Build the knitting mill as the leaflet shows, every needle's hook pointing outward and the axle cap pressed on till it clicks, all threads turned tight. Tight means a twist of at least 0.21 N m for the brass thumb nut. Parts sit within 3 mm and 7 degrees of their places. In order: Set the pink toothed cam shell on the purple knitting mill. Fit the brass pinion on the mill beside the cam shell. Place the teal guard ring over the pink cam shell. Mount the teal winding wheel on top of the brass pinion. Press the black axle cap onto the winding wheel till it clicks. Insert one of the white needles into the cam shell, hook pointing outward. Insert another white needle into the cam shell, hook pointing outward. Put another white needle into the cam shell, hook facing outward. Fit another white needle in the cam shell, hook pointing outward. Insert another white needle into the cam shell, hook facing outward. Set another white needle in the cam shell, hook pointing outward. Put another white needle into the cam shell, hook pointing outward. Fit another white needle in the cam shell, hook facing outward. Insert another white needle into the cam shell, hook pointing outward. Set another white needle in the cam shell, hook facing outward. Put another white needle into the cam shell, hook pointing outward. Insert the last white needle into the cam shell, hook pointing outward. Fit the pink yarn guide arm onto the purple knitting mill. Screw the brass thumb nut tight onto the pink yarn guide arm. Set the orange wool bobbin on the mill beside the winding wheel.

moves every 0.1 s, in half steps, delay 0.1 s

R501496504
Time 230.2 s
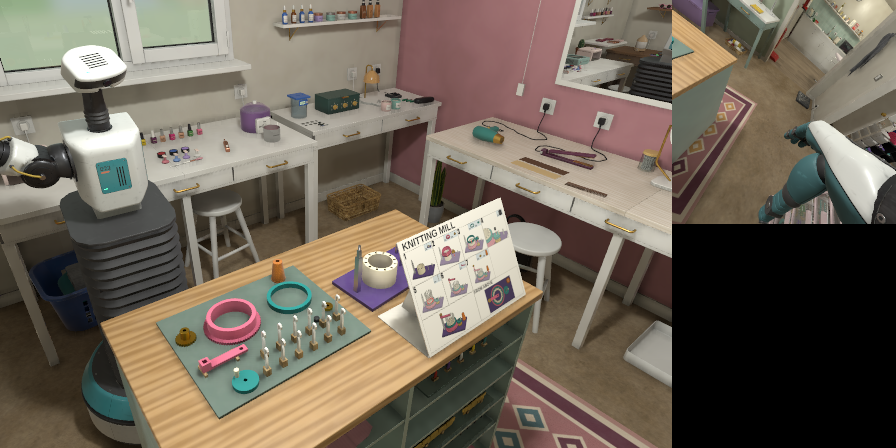C530 R295652413500600500557500417096t515488623i521606624m504606625r487607622l472604602e245590505

R499492504
R499482504e498490501
R499470504e501474502
R499460504e505460503
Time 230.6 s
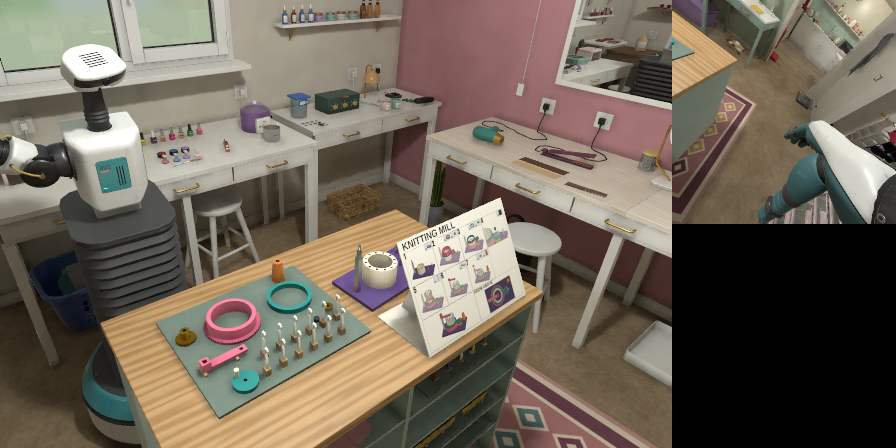C530 R294650413500600500557500418096t515488623i521606624m504606625r487607622l472604602e246589505

R500454506498500501500e509452501
R501446504e513446502
R501448504e515446501
R501454504e513452500
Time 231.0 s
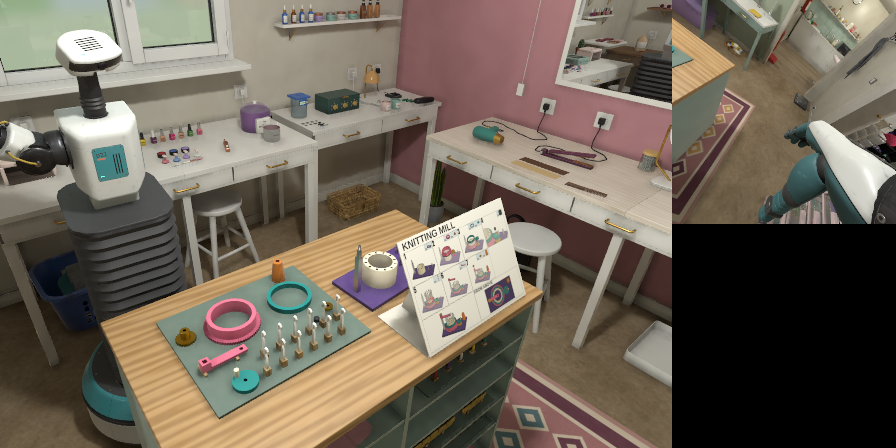C530 R294639413500600499557499417096t515488623i521606624m504606625r487607622l472604602e248578506

R501460504e508456499
R501460502e508456499
R501456502e508456499
R501456504e508456499
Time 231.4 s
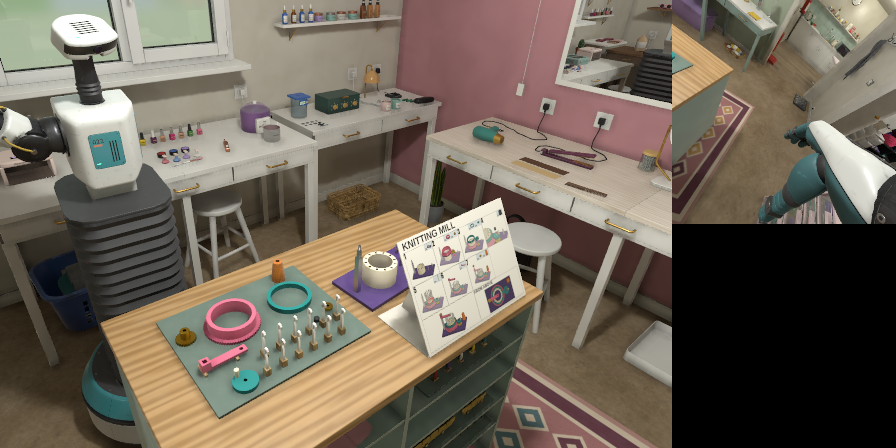C530 R294631413500600499557499417096t515488623i521606624m504606625r487607622l472604602e250567507

R501458504e508458497
R501454504e508456497
R501454504e506458498
R501458504e506460498
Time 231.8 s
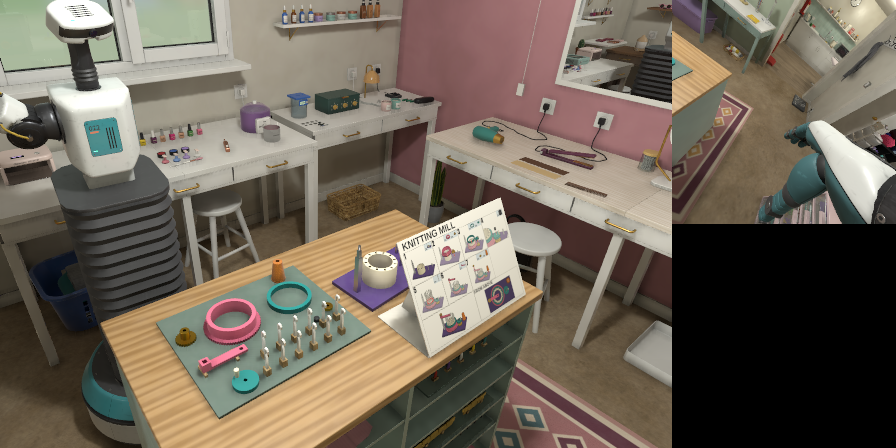C530 R294622413500600499557499418096t515488623i521606624m504606625r487607622l472604602e253556507

R501460502500500500500e505460496
R501460504e505460496
R501458504e503460497
R501458504e503460497
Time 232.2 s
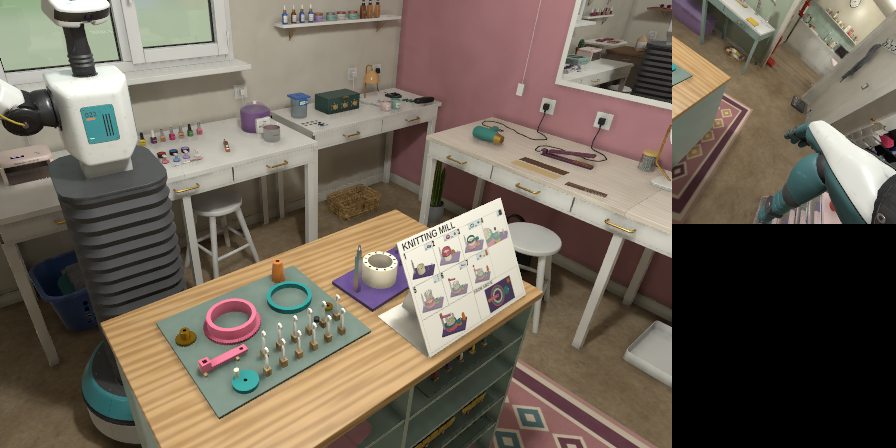C530 R294612413500600500557500418096t515488623i521606624m504606625r487607622l472604602e255544507

R501456504e503460497
R501458504500500500500e503462497
R501460502e503464497
R501464502e501464496
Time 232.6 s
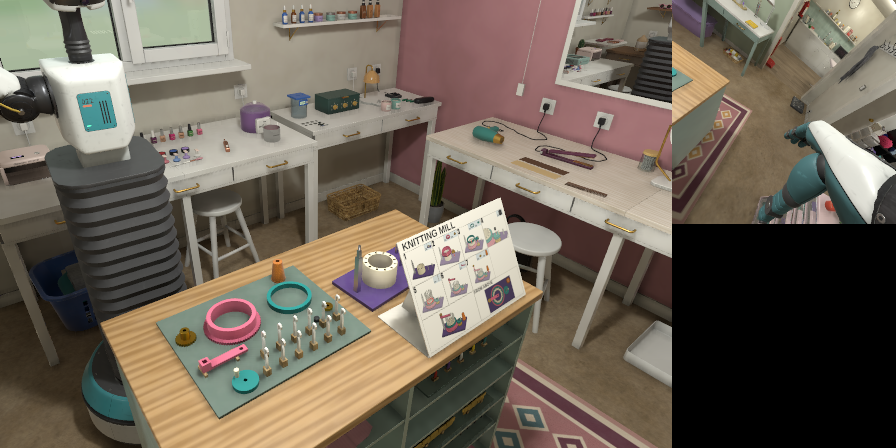C530 R294605413500600500557500418096t515488623i521606624m504606625r487607622l472604602e255537507

R501472504e498468494
R501482504e496480495
hold
hold
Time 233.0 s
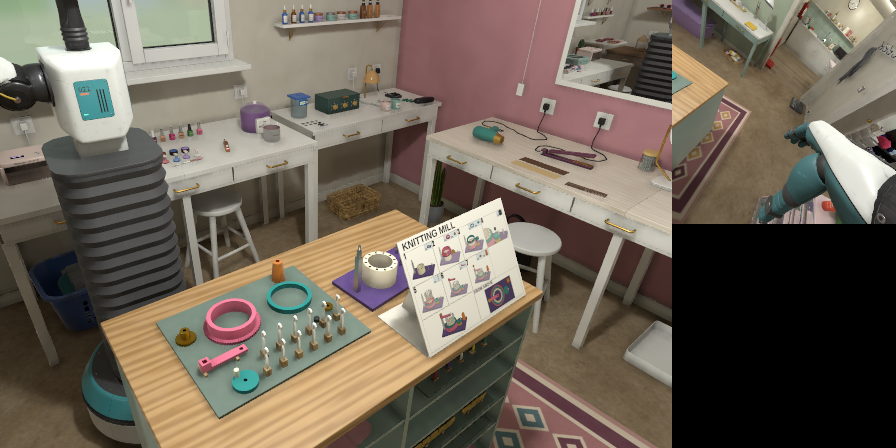C530 R294600413500600500557500418096t515488623i521606624m504606625r487607622l472604602e256530506

hold
hold
hold
B501501501
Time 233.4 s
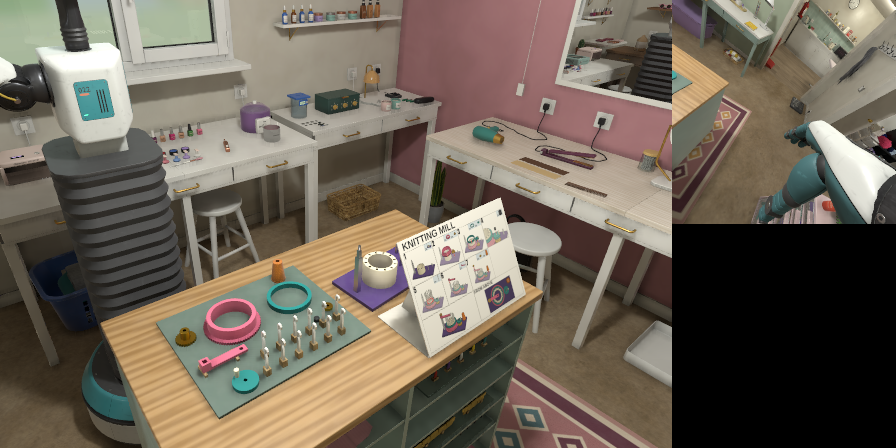C530 R294600413500600500557500418096t515488623i521606624m504606625r487607622l472604602e256530506

B504506507
B508515517
B512524527
B517531536
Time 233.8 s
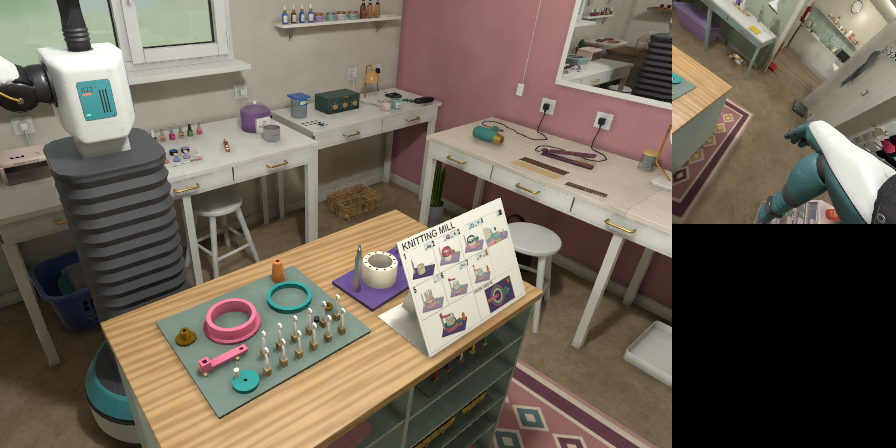C530 R308600413501600500561499420096t515488623i521606624m504606625r487607622l472604602e267530504

B521538544
B524546552
B526552559
B527555563
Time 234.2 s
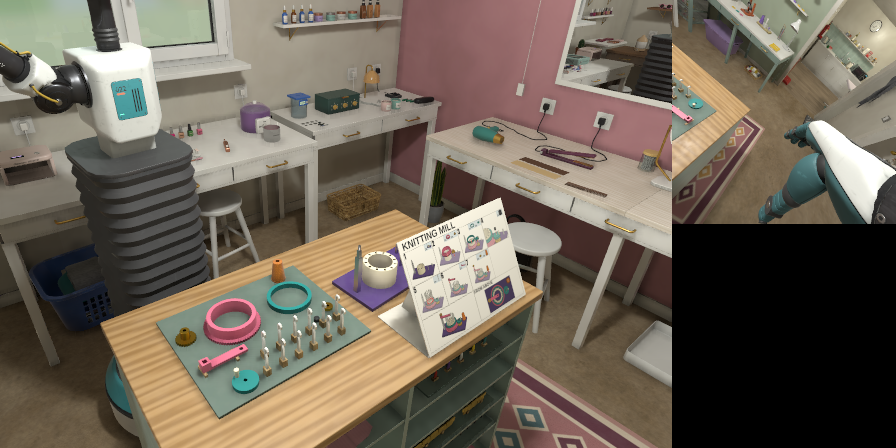C530 R352600415500600500571500429096t515488623i521606624m504606625r487607622l472604602e292530501

B529558566
B530560568
B530561569
B530560568
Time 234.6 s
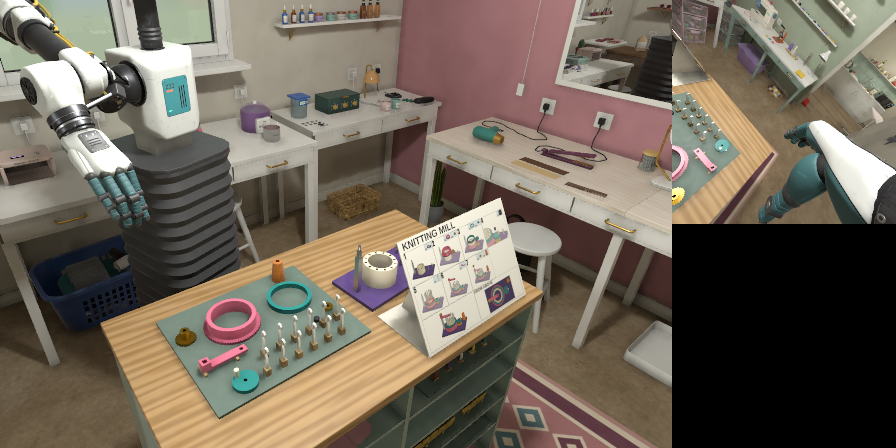C530 R414600430500600500583500445096t515488623i521606624m504606625r487607622l472604602e338530501

B531558567
B528553561
B525547555
B521541548
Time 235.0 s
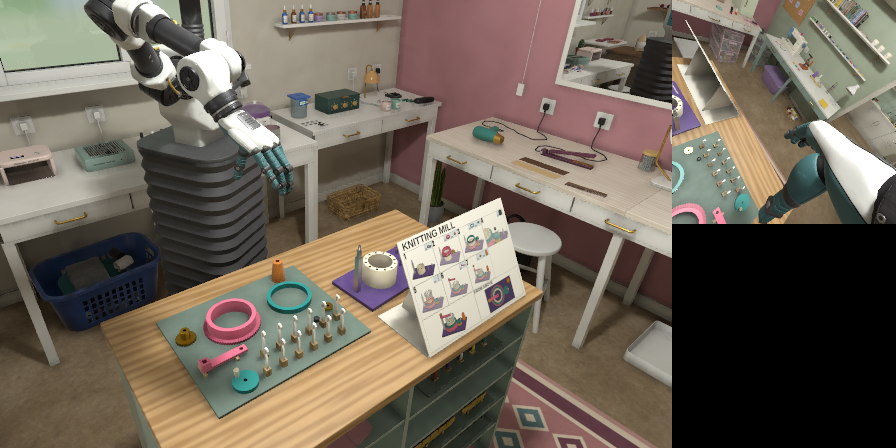C530 R477600460500600500593500464096t515488623i521606624m504606625r487607622l472604602e393532513

B517535539
B513528531
B509520522
B506511512
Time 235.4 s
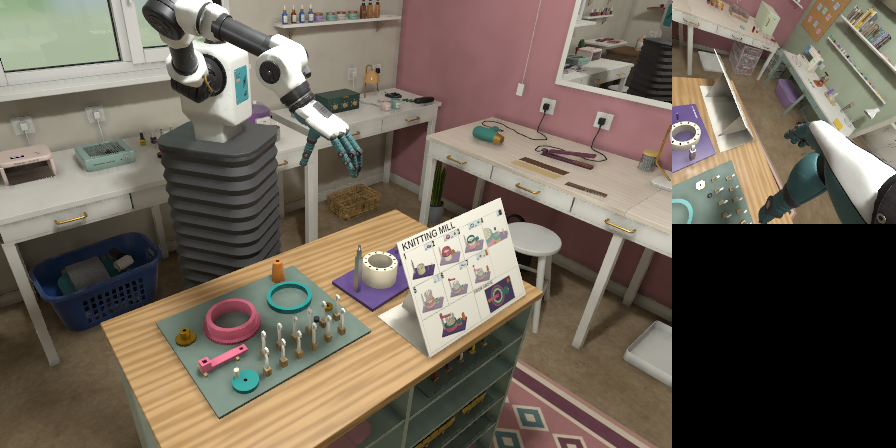C530 R500599478500600499596500473096t515488623i521606624m504606625r487607622l472604602e410532521

hold
hold
hold
hold
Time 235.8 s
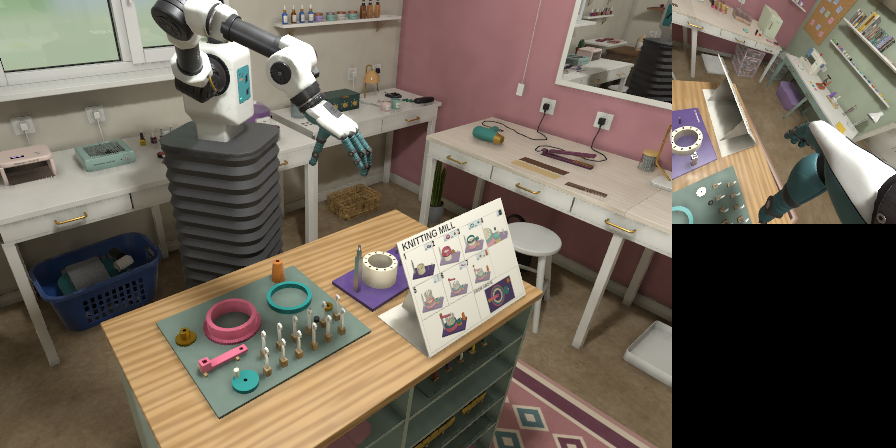C530 R503600479501600500597499474096t515488623i521606624m504606625r487607622l472604602e415532523

hold
hold
hold
hold
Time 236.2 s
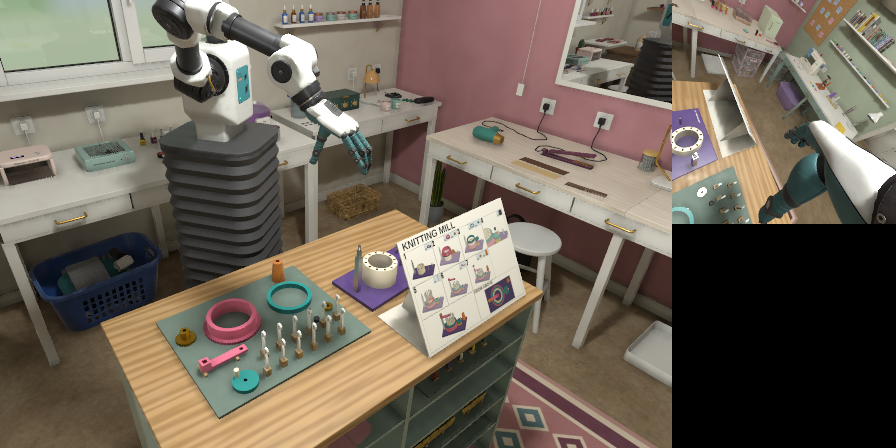C530 R504599480500600499597500474096t515488623i521606624m504606625r487607622l472604602e416531524

hold
hold
hold
Rt500497499i500504498m500501499
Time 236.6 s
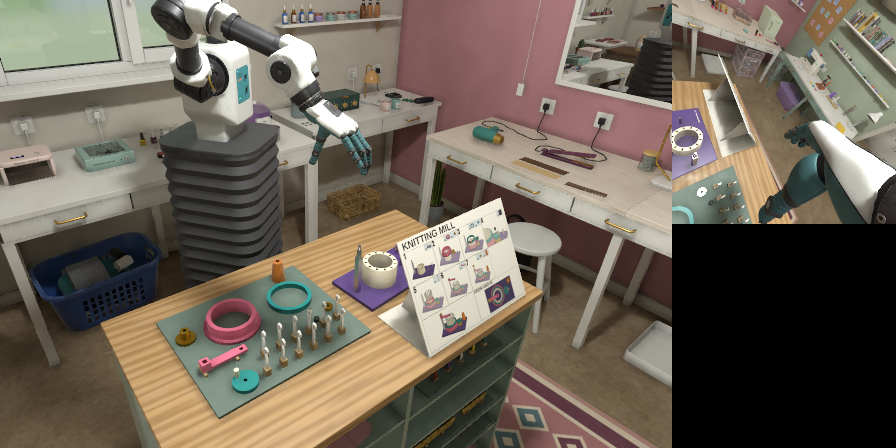C530 R503599480500600500597499474096t515488623i521606624m504606625r487607622l472604602e415531523

Rt500490495i500512494m500508496r500504498l500502499
Rt500482489i500518489m500512492r500509495l499507495
Rt501481487i500522484m500519487r500518488l499513490
Rt503486488m500513490r500518486l499514488
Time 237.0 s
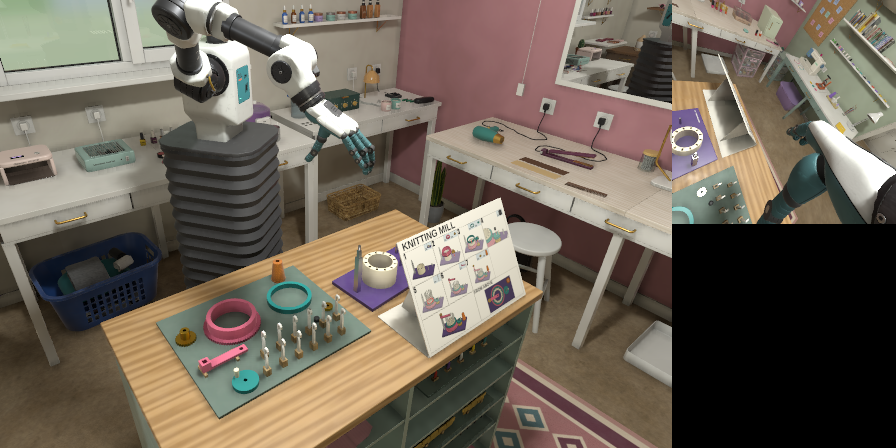C530 R503599480500600500597500474096t515474616i521618619m504616619r487613618l472608600e416531523

Ri500508491m500511491l498514486
Rt500497496i500503496r500507494
Rt497499499
Rl499502497
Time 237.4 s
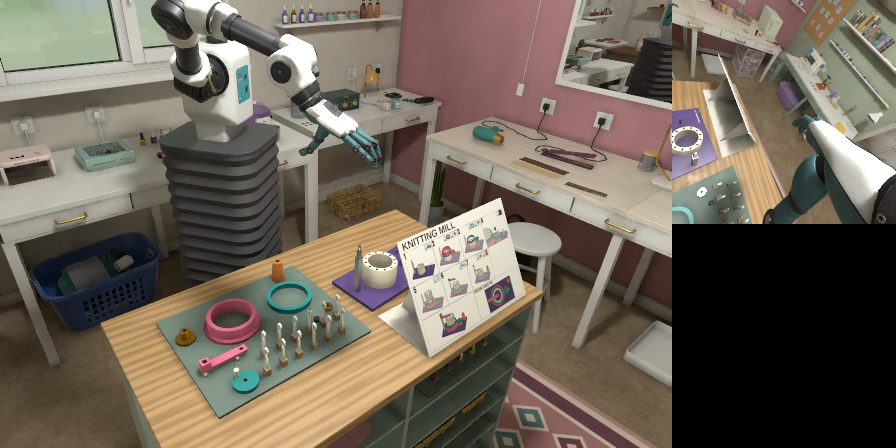C530 R503599480500600500597499474096t516464606i521630607m504630608r487630605l470623586e416531523

R504504492t499500500
R500512487501498502500
R491524480501494502500
R483538474499490504500
R475550468499486504500
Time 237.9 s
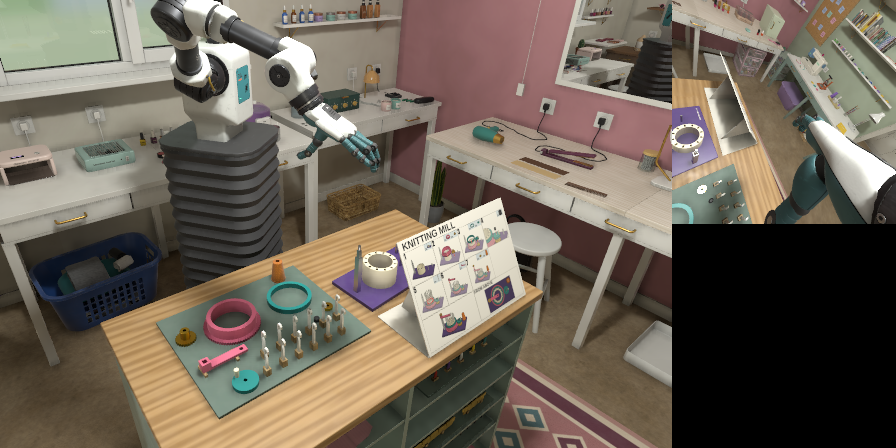C530 R502602478500600500597500476096t515464606i521630607m504630608r487630605l470623586e415533522

R467562465500484506500
R458576461500482506500
R451588461500480506500
R446600463500476506500
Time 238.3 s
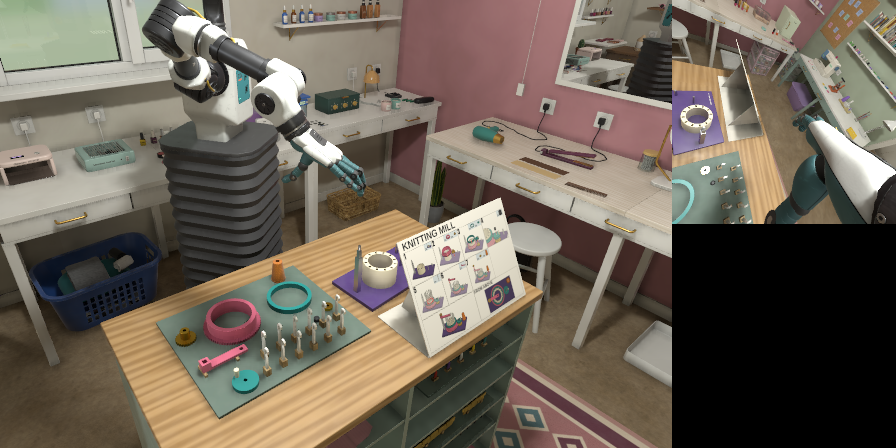C530 R492617471495600499599504489096t515464606i521630607m504630608r487631605l470623586e409545513

R440610465500474506500
R435616471500472506500
R432624478500470506500
R430626485501470504500
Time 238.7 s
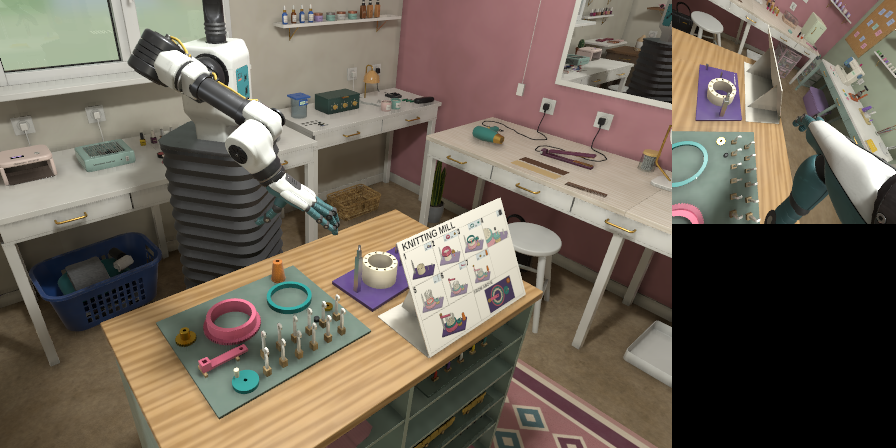C530 R476641467492600497599508510096t515464606i521630607m504630608r487631605l470622587e401561506

R429628494503472501500
R429632503502472499500e439600489
R434624509503472497500e449594498
R435618515503472497500e459584503
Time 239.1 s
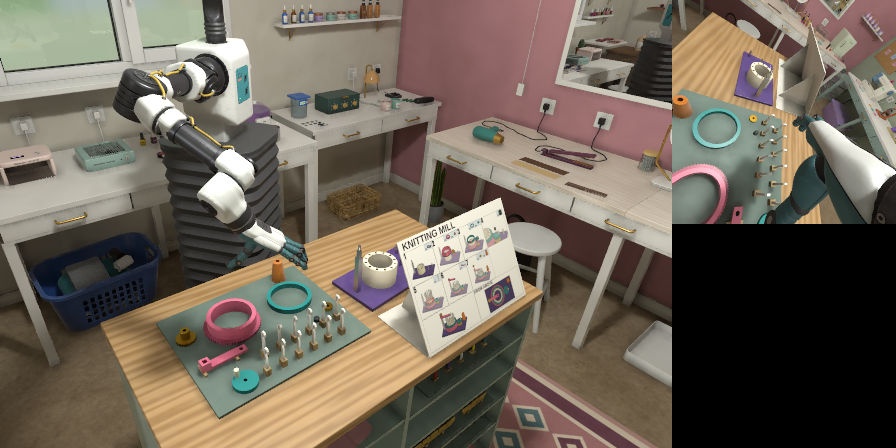C530 R460664468492600497596508528096t515464606i521630607m504630608r487631605l470622587e391577504

R440612522505474496500e465572508
R447602526505478496500
R454590526503482495500
R460576526503484495500
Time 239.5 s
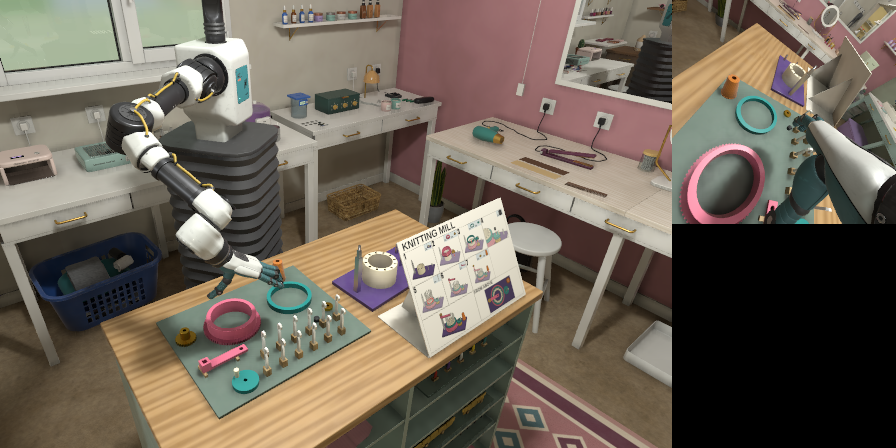C530 R446687474496600498588504546096t515464606i521630607m504630608r487631605l470622587e382596506

R467562521503486497500
R478546516501490497500
R486532509501494497500
R494520502502496499500
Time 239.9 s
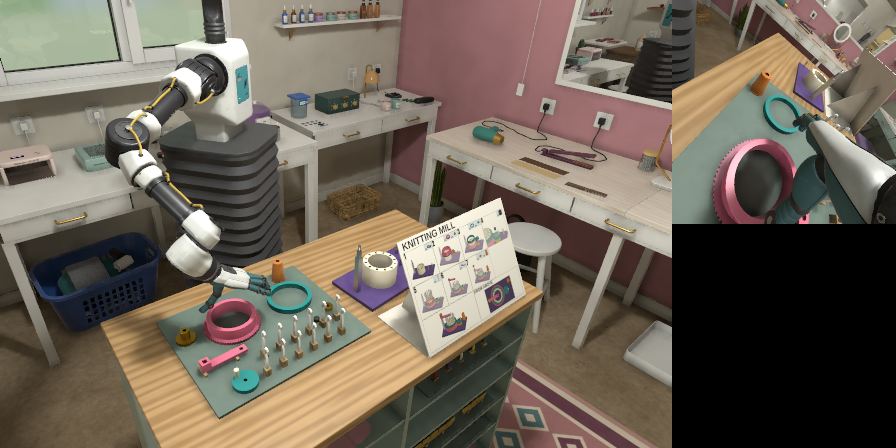C530 R438700481500600499583501555096t515464606i521630607m504630608r487631605l470622587e378604508

hold
hold
R508500491
R509498491
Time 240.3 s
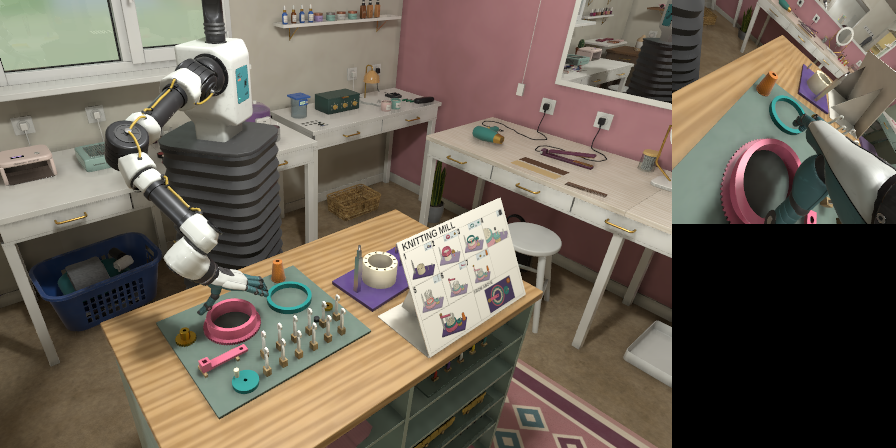C530 R436702482500600500582500557096t515464606i521630607m504630608r487631605l470622587e377606509

R508506491
R506514492
hold
hold
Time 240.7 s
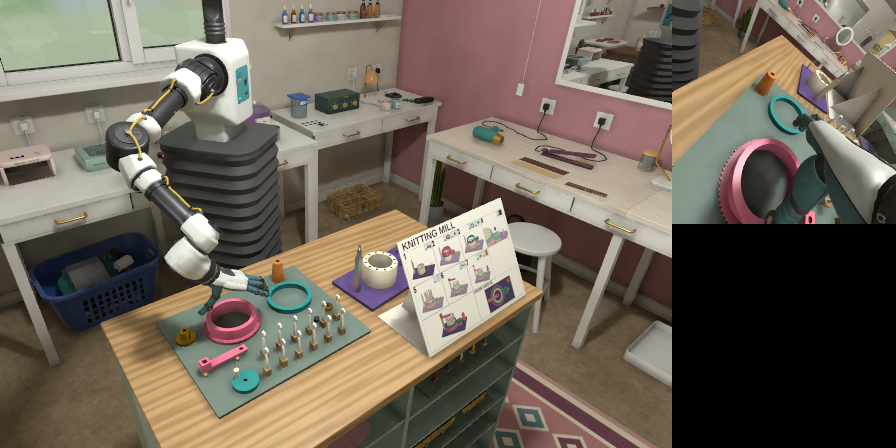C530 R437702481500600500582500557096t515464606i521630607m504630608r487631605l470622587e377608510

hold
R506506494
hold
hold
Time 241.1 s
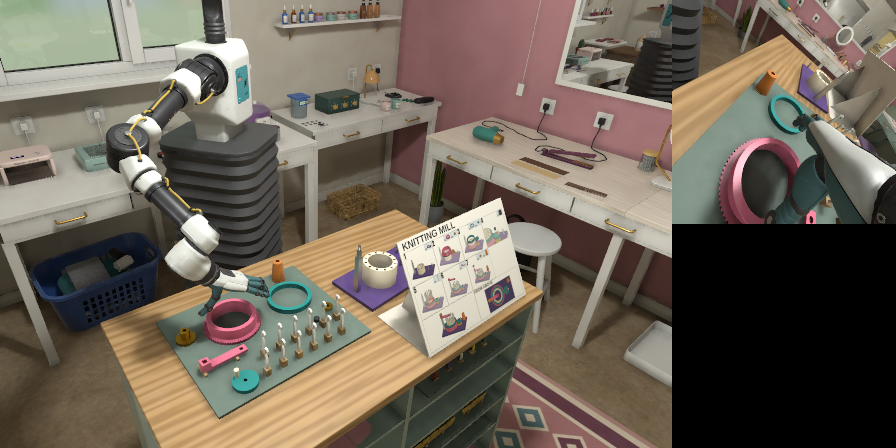C530 R437702481500600500582500557096t515464606i521630607m504630608r487631605l470622587e377608510

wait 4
R506508492
R507510489
hold
hold
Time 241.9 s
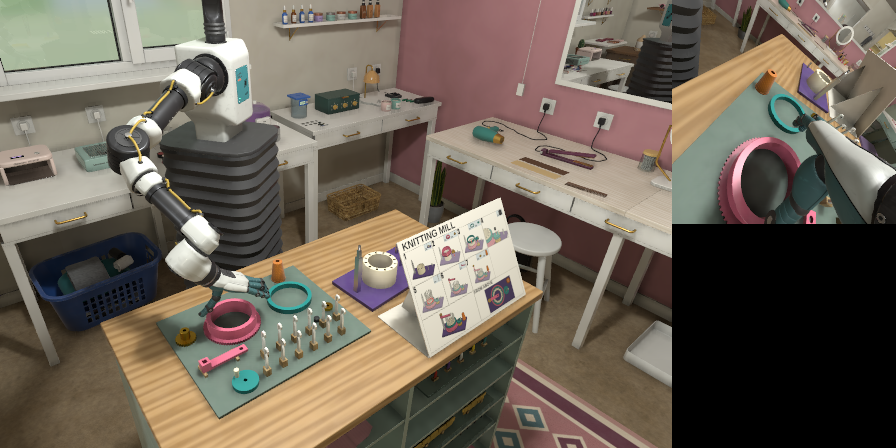C530 R437703481500600500582500557096t515464606i521630607m504630608r487631605l470622587e377610510

hold
hold
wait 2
R494518489
R485532488500502500500
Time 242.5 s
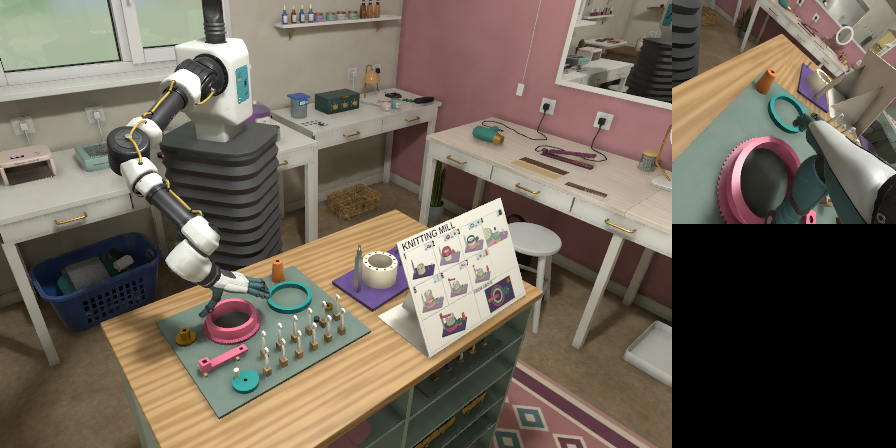C530 R437703480500600500582500557096t515464606i521630607m504630608r487631605l470622587e377610510

R490536489
R499530492
R504520494
hold
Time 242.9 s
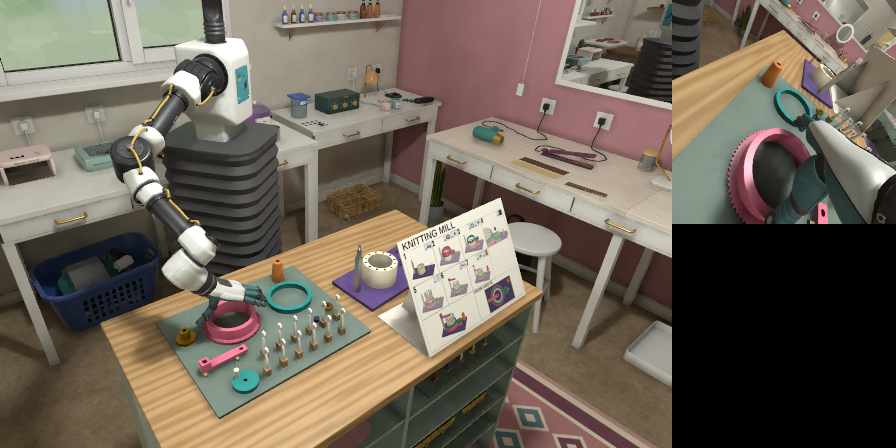C530 R435709480500600500583500556096t515464606i521630607m504630608r487631605l470622587e377617513

hold
hold
Rt500505505i500495505m500495505r500495504l502494506
hold
Ri500494505m500495504r500495504l501494505
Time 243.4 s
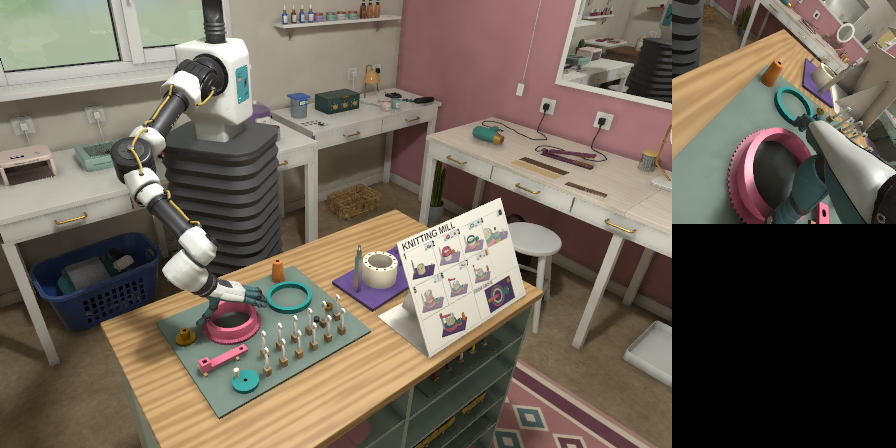C530 R435709480500600500583500556096t515466609i521627610m504628611r487628607l471618591e377618513

Rt500503503i500493505m500495504r500496504l500495504
Rt500503502i500493505m500495504r500496504l500493505
Rt500503502i500494504m500495504r500495504l500490507
Rt500503502i500495504m500495504r500494504
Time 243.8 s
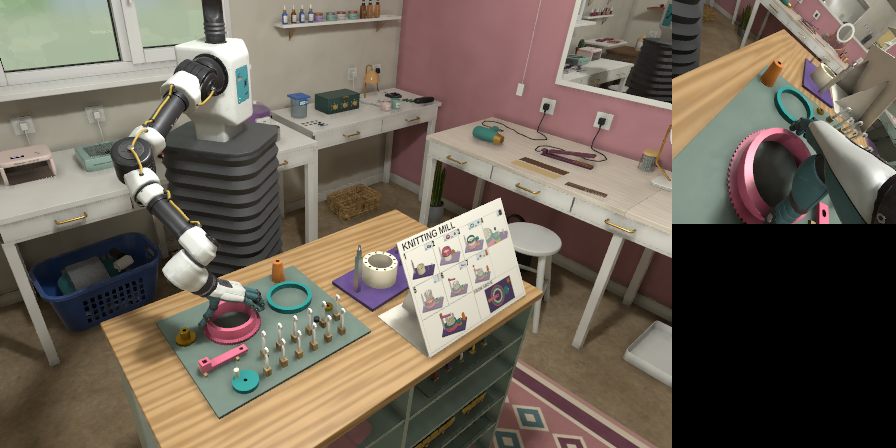C530 R435709480500600500583500556096t515470613i521620615m504622615r487623611l473608600e377618513

R502506493t500503502i500495504m500495504r500494504l499496503
Rt500504502i500494503m500495503r500495503l500496502
Rt500505503i500498500m500494503r500495503
Rt500501501m500494503r500496503l500502499
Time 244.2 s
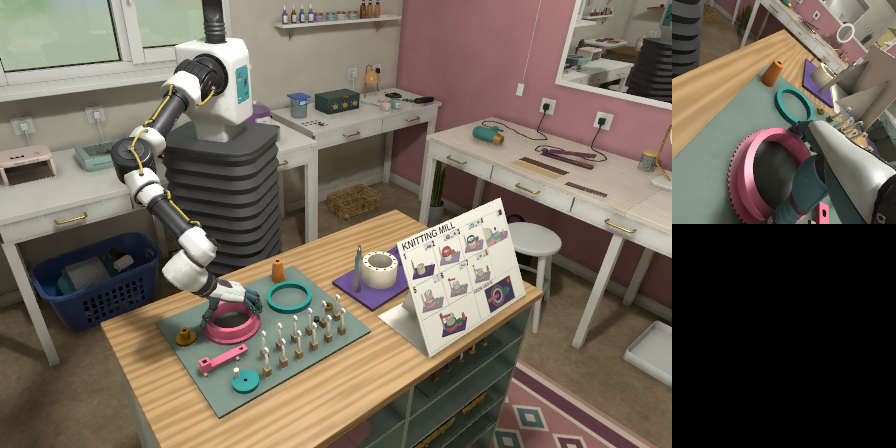C530 R435709480500600500583500556096t515474615i521616619m504616620r488616616l472600605e378618513

Rt499503501i500495502m500498500r500494504l500508496
Rt500510503i500490504m500496500
Rt500517506i500487506m500494501r500497501
Rt499518506i499486506m500493502r500495502
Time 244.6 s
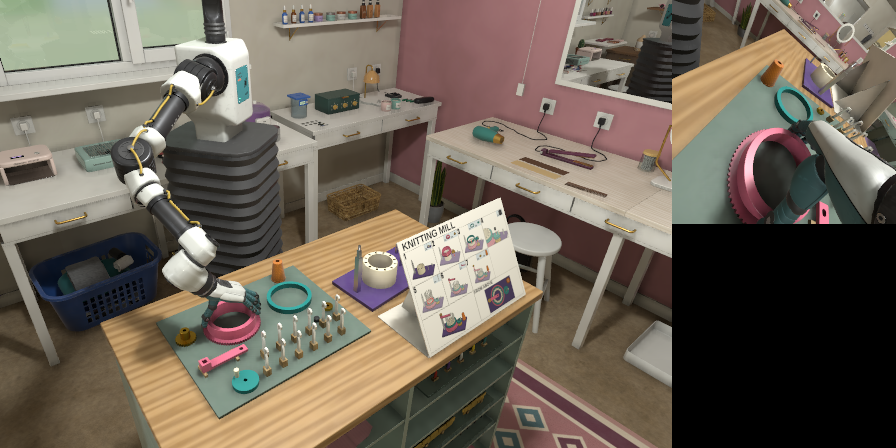C530 R435709480500600500583500556096t516477617i521615619m504615620r487612620l472604602e377618513

hold
R504506494t499516505i499485505m500492502
Rr501494502
hold
R504494494
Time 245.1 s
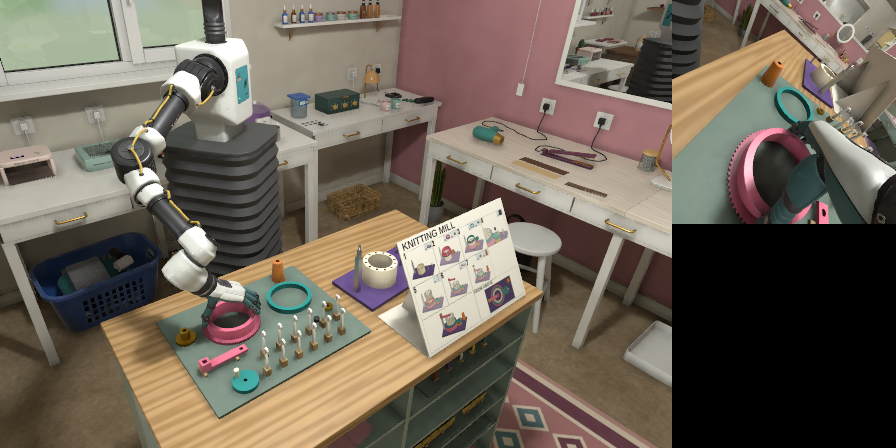C530 R435709480500600500583500556096t516478618i521615619m504615621r487611620l473605602e378618513

R508470493
R528448495500502500500
R559436499500504500500t497516504i499485505m501493501
R583436504502506499500
